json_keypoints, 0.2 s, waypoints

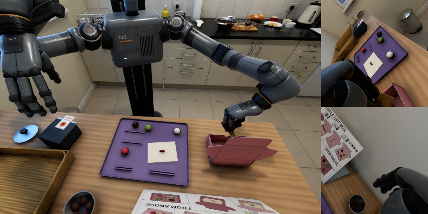R 538 -279 1240, 0 0 -100, 100 0 0, 96, tips 17 -13 122, 29 106 123, 6 107 125, -18 107 121. L 629 274 998, 20 -7 -98, 29 96 -1, 0, tips 17 -39 123, 24 -53 125, 6 -53 124, -13 -41 58. Camera 884 -88 1481, -66 18 -73, 27 96 -1
{"right": {"points": [538.1, -279.0, 1359.7, 480.2, -279.1, 1239.7, 596.2, -279.1, 1239.7], "thumb": [16.8, -12.7, 121.9], "index": [29.1, 106.0, 123.5], "middle": [5.6, 107.0, 124.6], "ring": [-18.0, 106.8, 121.1]}, "left": {"points": [605.9, 281.9, 1115.4, 632.3, 283.2, 997.9, 626.5, 264.0, 998.1], "thumb": [16.5, -38.7, 123.4], "index": [24.0, -53.2, 124.6], "middle": [5.6, -53.1, 124.4], "ring": [-13.4, -41.3, 58.2]}}

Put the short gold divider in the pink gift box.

{"right": {"points": [538.5, -280.0, 1359.4, 480.4, -279.9, 1239.4, 596.4, -280.0, 1239.4]}, "left": {"points": [621.5, 289.5, 1084.1, 648.7, 291.4, 966.8, 642.1, 272.5, 966.7], "thumb": [17.6, -45.5, 122.1], "index": [24.1, -48.6, 123.0], "middle": [5.6, -50.5, 123.4], "ring": [-13.3, -41.4, 58.2]}}
